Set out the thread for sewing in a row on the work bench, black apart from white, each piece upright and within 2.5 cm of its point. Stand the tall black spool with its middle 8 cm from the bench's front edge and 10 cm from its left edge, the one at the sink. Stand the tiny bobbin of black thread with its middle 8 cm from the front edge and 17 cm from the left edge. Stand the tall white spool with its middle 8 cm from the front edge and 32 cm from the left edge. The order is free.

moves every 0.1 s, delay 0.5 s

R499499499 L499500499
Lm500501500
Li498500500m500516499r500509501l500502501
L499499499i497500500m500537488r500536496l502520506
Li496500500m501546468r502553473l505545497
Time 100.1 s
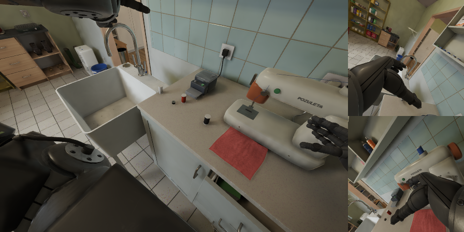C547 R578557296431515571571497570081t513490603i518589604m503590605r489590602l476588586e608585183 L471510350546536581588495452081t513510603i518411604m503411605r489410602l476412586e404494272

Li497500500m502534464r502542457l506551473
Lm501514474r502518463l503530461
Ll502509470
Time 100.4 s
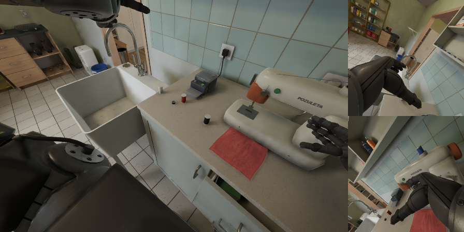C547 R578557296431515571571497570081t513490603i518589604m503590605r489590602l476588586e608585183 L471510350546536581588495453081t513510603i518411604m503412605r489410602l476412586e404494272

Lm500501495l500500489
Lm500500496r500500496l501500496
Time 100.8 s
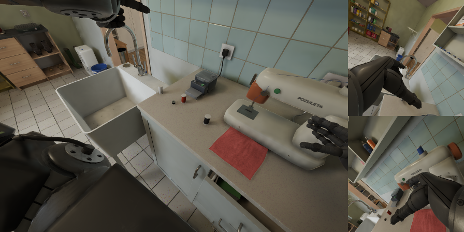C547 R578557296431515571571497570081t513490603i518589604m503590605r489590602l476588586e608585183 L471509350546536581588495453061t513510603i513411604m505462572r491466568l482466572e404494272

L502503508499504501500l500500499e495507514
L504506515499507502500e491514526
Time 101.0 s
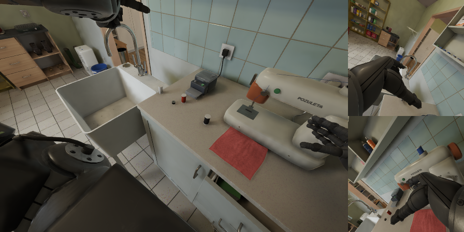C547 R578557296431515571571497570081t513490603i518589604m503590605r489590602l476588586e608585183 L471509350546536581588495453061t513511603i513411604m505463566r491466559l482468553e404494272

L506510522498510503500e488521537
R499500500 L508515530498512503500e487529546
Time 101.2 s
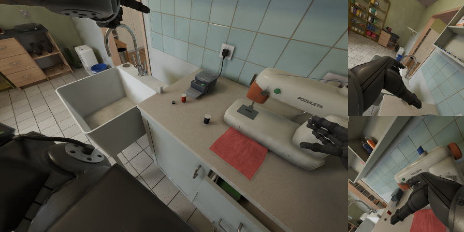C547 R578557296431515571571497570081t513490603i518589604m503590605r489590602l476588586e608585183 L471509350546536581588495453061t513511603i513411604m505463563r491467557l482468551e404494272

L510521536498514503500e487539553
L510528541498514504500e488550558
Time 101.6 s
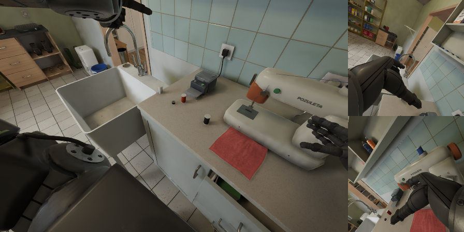C547 R578557296431515571571497570081t513490603i518589604m503590605r489590602l476588586e608585183 L473511353550537578585496448061t513511603i513411604m505463562r491467556l482467550e403496276

L510557546498513504500e500582553
L510568544497511505500e504590545
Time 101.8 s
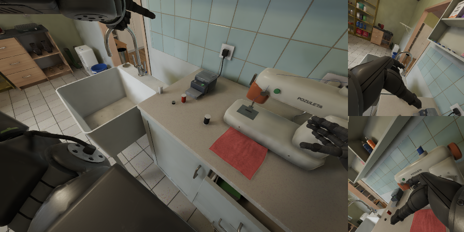C547 R578557296431515571571497570081t513490603i518589604m503590605r489590602l476588586e608585183 L474514358555539574581496442061t513511603i513411604m505463562r491467556l482467550e401500283

L510578540497509505500e511596536
L509585534497506506500e516599524
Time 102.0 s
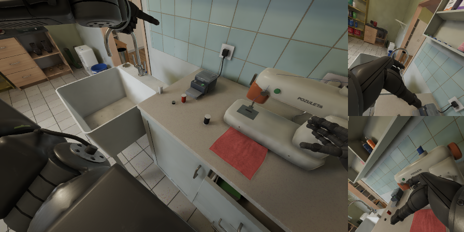C547 R578557296431515571571497570081t513490603i518589604m503590605r489590602l476588586e608585183 L477519365560542568576497435061t513511603i513411604m505463562r491467556l482467550e399508293

L509590525496505507500e521598512
L510592516495504508500e524593501
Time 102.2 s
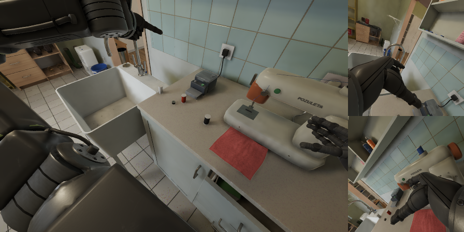C547 R578557296431515571571497570081t513490603i518589604m503590605r489590602l476588586e608585183 L479527373565545562570498428061t513511603i513411604m505463562r491467556l482467550e397519303

L511591507495503508500e526586491
L511586500495502508500e527576485
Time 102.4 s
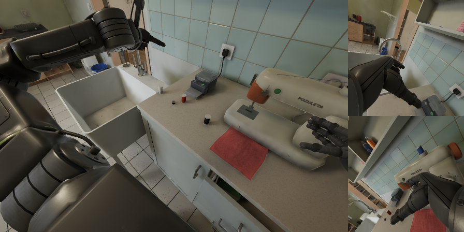C547 R578557296431515571571497570081t513490603i518589604m503590605r489590602l476588586e608585183 L481539381567548556565499424061t513511603i513411604m505463562r491467556l482467550e398534312

L511577494495502508500e526566480
L510566490495501508500e524554479
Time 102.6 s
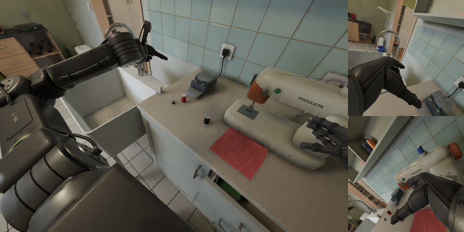C547 R578557296431515571571497570081t513490603i518589604m503590605r489590602l476588586e608585183 L482554387568551553562499421061t513511603i513411604m505463562r491467556l482467550e400551316

L508553489496501506500e520542480
L506538490497501505500e515529485
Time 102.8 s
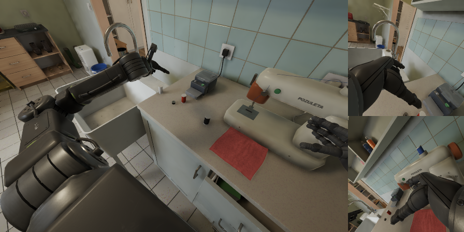C547 R577557296431515571571497570081t513490603i518589604m503590605r489590602l476588586e608585183 L484570390566556549560499420061t513511603i513411604m505463562r491467556l482467550e404567317

L504524493e510518490
hold
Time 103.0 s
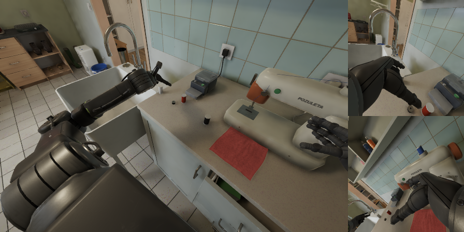C547 R577557296431515571571497570081t513490603i518589604m503590605r489590602l476588586e608585183 L486585390564561546559500419061t513511603i513411604m505463562r491467556l482467550e408581315

hold
hold
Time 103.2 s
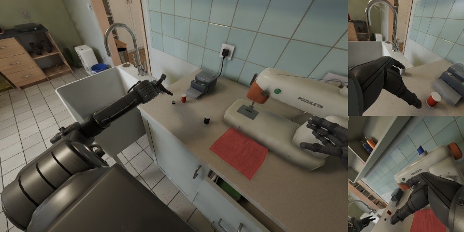C547 R577557296431515571571497570081t513490603i518589604m503590605r489590602l476588586e608585183 L487597388562565544558500418061t513511603i513411604m505463562r491467556l482467550e412591311

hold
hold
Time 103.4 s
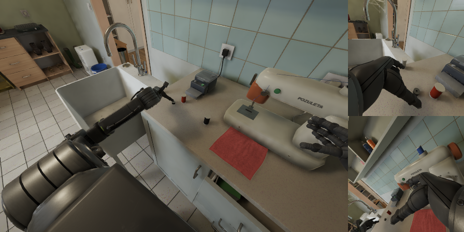C547 R577557296431515571571497570081t513490603i518589604m503590605r489590602l476588586e608585183 L488603387560568542557500418061t513511603i513411604m505463562r491467556l482467550e415597308

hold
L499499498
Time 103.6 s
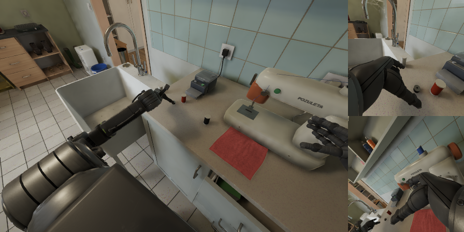C547 R577557296431515571571497570081t513490603i518589604m503590605r489590602l476588586e608585183 L489605386560568542557500418061t513511603i513411604m505463562r491467556l482467550e416599307

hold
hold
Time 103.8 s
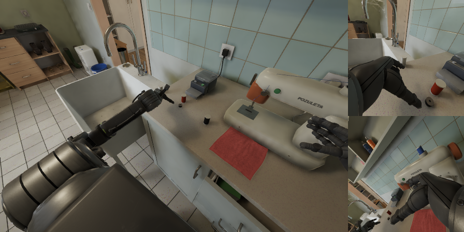C547 R577557296431515571571497570081t513490603i518589604m503590605r489590602l476588586e608585183 L489605386560568542557500418061t513511603i513411604m505463562r491467556l482467550e416599307

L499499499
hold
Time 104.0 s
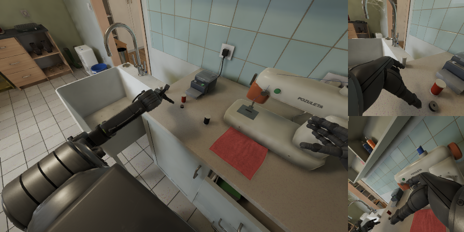C547 R577557296431515571571497570081t513490603i518589604m503590605r489590602l476588586e608585183 L489605386560568542557500418061t513511603i513411604m505463562r491467556l482467550e416599307

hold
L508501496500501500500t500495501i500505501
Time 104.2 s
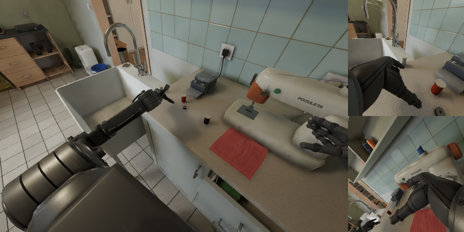C547 R577557296431515571571497570081t513490603i518589604m503590605r489590602l476588586e608585183 L489605386560568542557500418061t513511603i513411604m505463562r491467556l482467550e416599307

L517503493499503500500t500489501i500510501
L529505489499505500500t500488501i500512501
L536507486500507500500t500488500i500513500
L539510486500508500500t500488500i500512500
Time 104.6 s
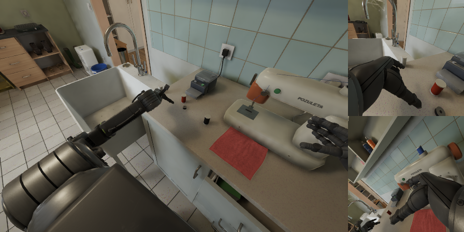C547 R577557296431515571571497570081t513490603i518589604m503590605r489590602l476588586e608585183 L489605386560568542557500418061t513511603i513411604m505463562r491467556l482467550e416599307

L537512487500507500500t500494500i500506500e521511503
L529515492500506500500t501479497i501520497m500500498r500500498l500500498
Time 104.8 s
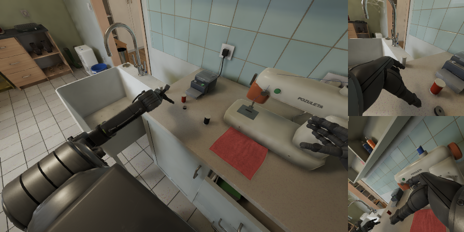C547 R577557296431515571571497570081t513490603i518589604m503590605r489590602l476588586e608585183 L490605386560568542557500418056t513507604i513415605m505463562r491467556l482467550e417599307

L520516496500505500500t500497500i500501500m501500500r500499500l501500500
L510512498t500489499i500510499m501500500r500499499l500500499
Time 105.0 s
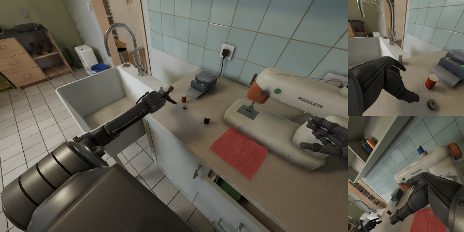C547 R577557296431515571571497570081t513490603i518589604m503590605r489590602l476588586e608585183 L495606384561568539554500416043t513499605i513423605m505463562r491467556l482467550e419601308

Lt499507501i499492501m500500501r500500501l500500501
hold
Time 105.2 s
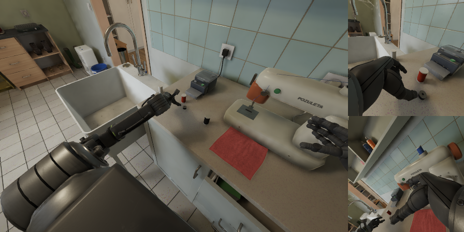C547 R577557296431515571571497570081t513490603i518589604m503590605r489590602l476588586e608585183 L502608381563569536550500413032t513492605i513431605m505463562r491467556l482467550e423603308

hold
Lt500503500
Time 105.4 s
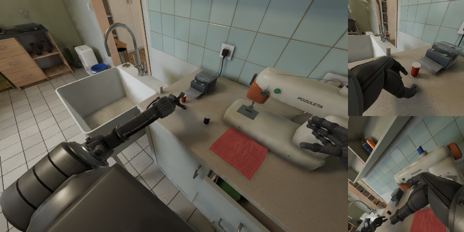C547 R577557296431515571571497570081t513490603i518589604m503590605r489590602l476588586e608585183 L506610380564569535548500412025t513487604i513436605m505463562r492467555l482467550e427605309

Lt500497500i500503500
L501501500t501491499i501507499r500500499
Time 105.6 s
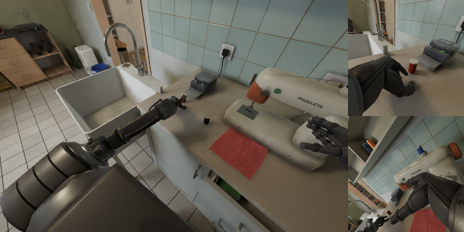C547 R577557296431515571571497570081t513490603i518589604m503590605r489590602l476588586e608585183 L509613380565569533546500411017t513481604i513441605m506463562r492466555l482467549e428606308

L502503501t500497500i500502500r500499500
L503504501t501492499i501507499
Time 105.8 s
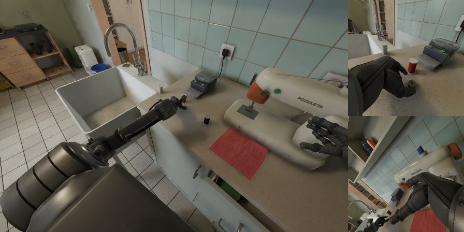C547 R577557296431515571571497570081t513490603i518589604m503590605r489590602l476588586e608585183 L509614380565569533545500411025t512487605i513434605m505463562r492466556l482467550e428606308

L502504501t500502500i500499500r500500501
L502504501
L502504501500500499500i499497501
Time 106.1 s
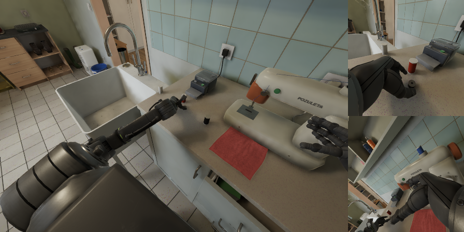C547 R577557296431515571571497570081t513490603i518589604m503590605r489590602l476588586e608585183 L509614380565569533545500411026t512487605i513434605m505463562r492466556l482467550e428606308

L503505501
L503505501r500500499
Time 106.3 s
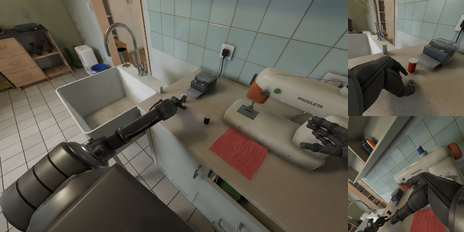C547 R577557296431515571571497570081t513490603i518589604m503590605r489590602l476588586e608585183 L510614380565569533545500411019t513482604i513438605m505463562r492466555l482467550e428606308

L502505500
L501505500
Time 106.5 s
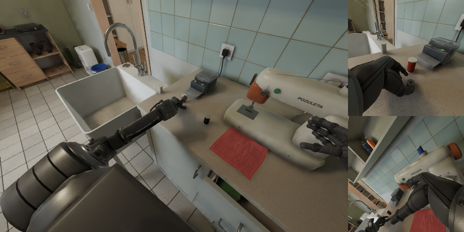C547 R577557296431515571571497570081t513490603i518589604m503590605r489590602l476588586e608585183 L510615380565569533545500411016t513480604i513440605m505463562r492466556l482467550e429606308

L500505499
L500506499
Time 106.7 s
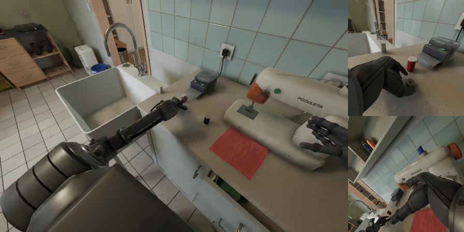C547 R577557296431515571571497570081t513490603i518589604m503590605r489590602l476588586e608585183 L511616381565569533545500411021t513483604i513437605m505463562r492466556l482467550e429607308

L499506499
L500499499
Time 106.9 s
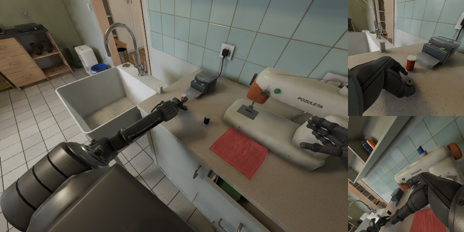C547 R577557296431515571571497570081t513490603i518589604m503590605r489590602l476588586e608585183 L511617381565568533545499411022t513484604i513437606m505463562r492466556l482467550e430607308

L500499500t499501500
hold
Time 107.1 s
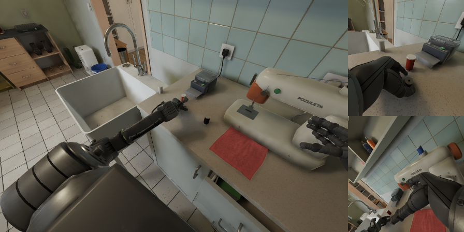C547 R577557296431515571571497570081t513490603i518589604m503590605r489590602l476588586e608585183 L511618381565568533545499411022t513484604i513437606m505463562r492466555l482467550e430607308

Li499501499
hold
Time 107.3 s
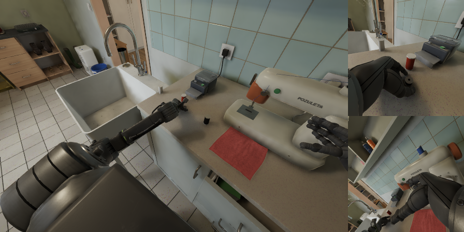C547 R577557296431515571571497570081t513490603i518589604m503590605r489590602l476588586e608585183 L512618381565568533545500411022t513484604i513437606m505463562r492466555l482467550e431608307

hold
L499499499500501500500t500498500i500502500
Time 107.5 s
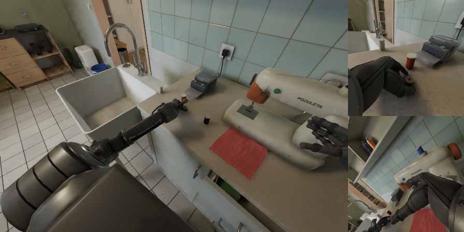C547 R577557296431515571571497570081t513490603i518589604m503590605r489590602l476588586e608585183 L512619381565568533545500411022t514484604i514436606m505463562r492466555l482467550e431608308

L499499498501501500500t500492500i500508500
Lt500489500i501511500
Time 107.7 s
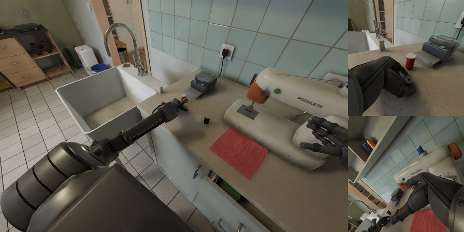C547 R577557296431515571571497570081t513490603i518589604m503590605r489590602l476588586e608585183 L512618381565568533545500411022t513484604i513437606m505463562r492466555l482467550e431608307

Lt500489500i501511500
Lt500498500i500502500
Lt500493498i501507498m500500499r500500499l500500499
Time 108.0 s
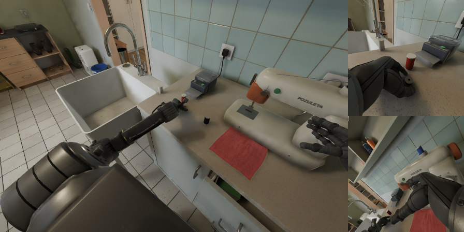C547 R577557296431515571571497570081t513490603i518589604m503590605r489590602l476588586e608585183 L512618381565568533545499411022t513485604i512437605m505463562r492466555l482467550e431608307

Lt501487495i502513495m500500497r500500497l501500498
L499498499t501486495i502514495
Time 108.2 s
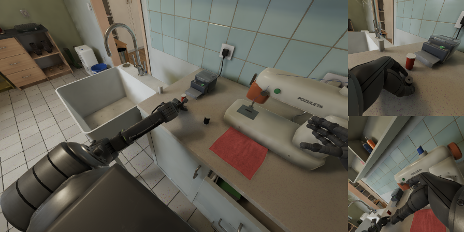C547 R577557296431515571571497570081t513490603i518589604m503590605r489590602l476588586e608585183 L512618381566568533545500411015t513480604i512442605m505463562r492466555l482467550e430608307

L496492498t500490497i501510497m500500497l501499498
L492484497t501493498i501507498m500500497r500500498l501500498
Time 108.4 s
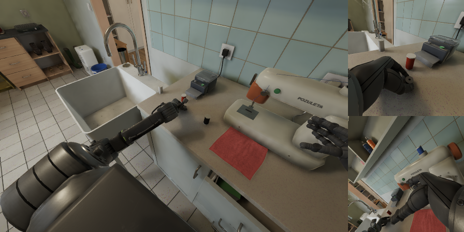C547 R577557296431515571571497570081t513490603i518589604m503590605r489590602l476588586e608585183 L512618381566568533545500410009t513476605i513446606m505463562r492466555l482467550e430608307

L483478495500499500500r500500498l500500498
L473478493m500500497r500500498l500500498
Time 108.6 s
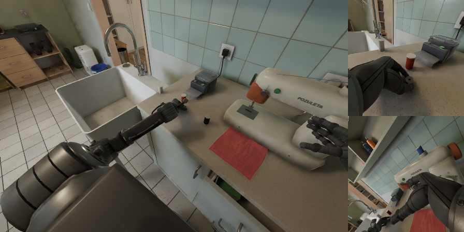C547 R577557296431515571571497570081t513490603i518589604m503590605r489590602l476588586e608585183 L512618381566568533545500410009t513476604i513446605m505463562r492466555l482467550e430608307

L462484490r500500498l500500498
L456492489500499500500t500490498i501509498m500500498r500500498e458481486
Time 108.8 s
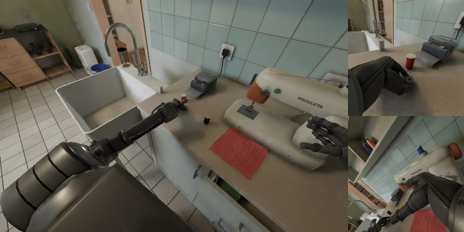C547 R577557296431515571571497570081t513490603i518589604m503590605r489590602l476588586e608585183 L511618381566568533545500410007t513475604i513447605m505463559r492466553l482467548e430608307

L458502489t501488497i502511497m500500498r500499498l500499498
L465510490t501486496i502514495
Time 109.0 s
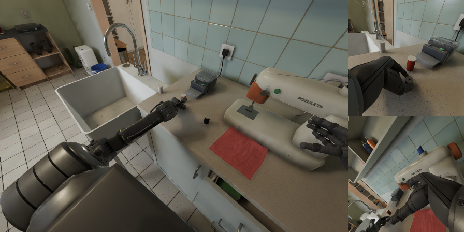C547 R577557296431515571571497570081t513490603i518589604m503590605r489590602l476588586e608585183 L511616380566568533545500410008t513475604i513447605m505463558r492466552l483467547e429607307

L475515492500499500500t501485495i502516494m500499498r500499499
L483517495t501491498i501510497r500499499l500499499
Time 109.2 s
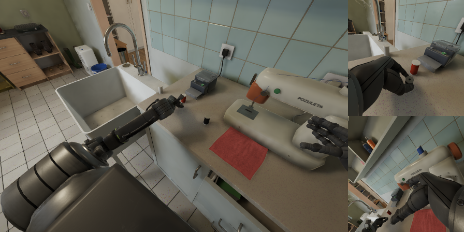C547 R577557296431515571571497570081t513490603i518589604m503590605r489590602l476588586e608585183 L505611379565568533545500411008t513475604i513447605m505463556r492466551l482467546e426605307

L491512497t500493498i501507498
hold
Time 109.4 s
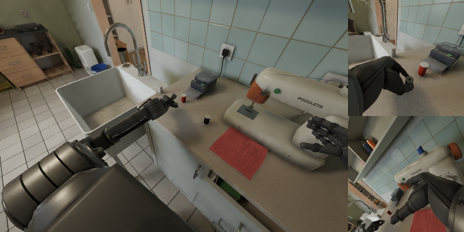C547 R577557296431515570571497570081t513490603i518589604m503590605r489590602l476588586e608585183 L497610377565568534546500411008t513475604i513447605m505463555r492466549l482467545e419602305

Lt501492498r499499499
L499500499
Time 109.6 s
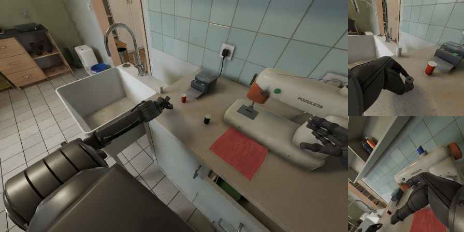C547 R578557296431515571571497570081t513490603i518589604m503590605r489590602l476588586e608585183 L492612376565568534546500411007t513475604i513447605m505463553r492466548l482466544e413600301

hold
hold
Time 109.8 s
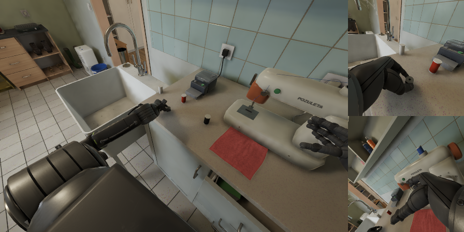C547 R578557296431515571571497570081t513490603i518589604m503590605r489590602l476588586e608585183 L489615375565568534546500411008t513475604i513447605m505462552r492465548l482465543e410600298

L500503499
L500506498499499501500
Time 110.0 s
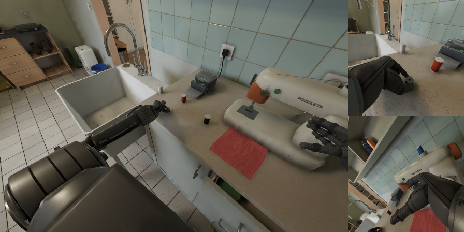C547 R578557296431515571571497570081t513490603i518589604m503590605r489590602l476588586e608585183 L489616375565568534547500411009t513476604i513447605m505462552r492465548l482465543e409600297

hold
hold
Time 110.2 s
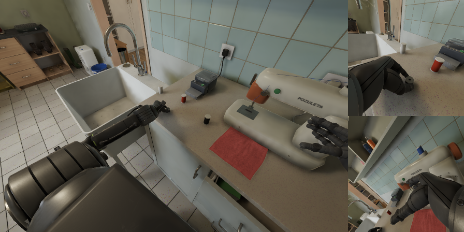C547 R578557296431515571571497570081t513490603i518589604m503590605r489590602l476588586e608585183 L488616375565568534547500412009t513476604i513447605m505462552r491464547l482465543e409600297

L499500500500500500500
hold
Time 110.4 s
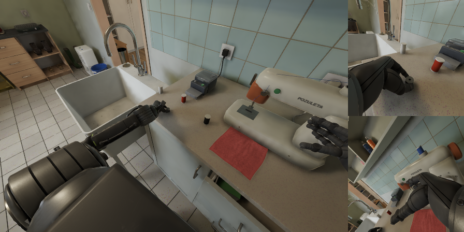C547 R577557296431515571571497570081t513490603i518589604m503590605r489590602l476588586e608585183 L488616375565568534547500412009t513476604i513447605m505462552r491464547l482465543e409600297

hold
L500500499t500494499i501506499
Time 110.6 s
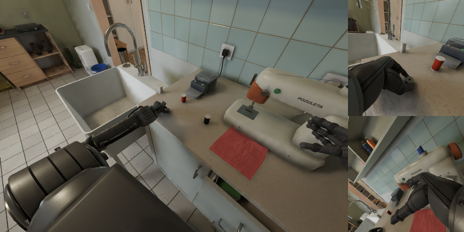C547 R577557296431515571571497570081t513490603i518589604m503590605r489590602l476588586e608585183 L489618375564568534547500412009t513476604i513447605m505462552r491464547l482465543e410600296

Lt500498500i500502500
L500500499t500501500i500499500
